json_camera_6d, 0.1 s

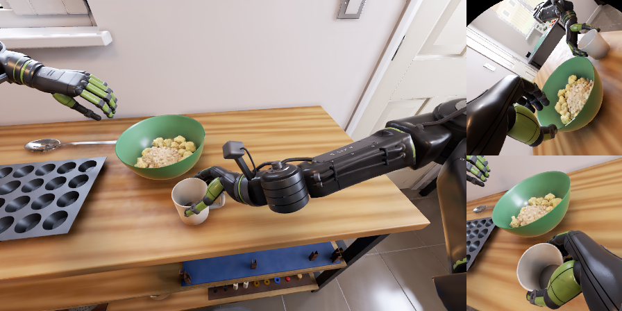R -95 96 434, -80 56 23, -12 -52 85, 73, tips 16 7 124, 21 93 125, 3 95 125, -13 94 121, -28 88 109. L -344 -108 500, 36 52 77, -93 16 33, 33, tips 15 -23 125, 21 -71 125, 4 -70 125, -13 -71 122, -28 -73 109. Base. Head -7 43. Camera 435, 0 -73 -68
{"right": {"position": [-0.095, 0.096, 0.434], "rotation": [-0.589, -0.650, -0.481, -0.118, -0.519, 0.847], "gripper": 0.073, "thumb": [0.016, 0.007, 0.124], "index": [0.021, 0.093, 0.125], "middle": [0.003, 0.095, 0.125], "ring": [-0.013, 0.094, 0.121], "little": [-0.028, 0.088, 0.109]}, "left": {"position": [-0.344, -0.108, 0.500], "rotation": [-0.048, 0.838, -0.543, -0.932, 0.159, 0.327], "gripper": 0.033, "thumb": [0.015, -0.023, 0.125], "index": [0.021, -0.071, 0.125], "middle": [0.004, -0.070, 0.125], "ring": [-0.013, -0.071, 0.122], "little": [-0.028, -0.073, 0.109]}, "base": [0.000, 0.000, 0.000], "head": [-0.121, 0.750]}

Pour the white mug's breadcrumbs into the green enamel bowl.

{"right": {"position": [-0.095, 0.096, 0.435], "rotation": [-0.589, -0.650, -0.480, -0.118, -0.519, 0.847], "gripper": 0.059, "thumb": [0.016, 0.013, 0.124], "index": [0.021, 0.090, 0.126], "middle": [0.003, 0.093, 0.125], "ring": [-0.013, 0.093, 0.121], "little": [-0.028, 0.089, 0.110]}, "left": {"position": [-0.344, -0.108, 0.500], "rotation": [-0.048, 0.838, -0.543, -0.931, 0.159, 0.327], "gripper": 0.032, "thumb": [0.015, -0.023, 0.124], "index": [0.021, -0.071, 0.125], "middle": [0.004, -0.070, 0.126], "ring": [-0.013, -0.071, 0.122], "little": [-0.028, -0.073, 0.109]}, "base": [0.000, 0.000, 0.000], "head": [-0.121, 0.750]}
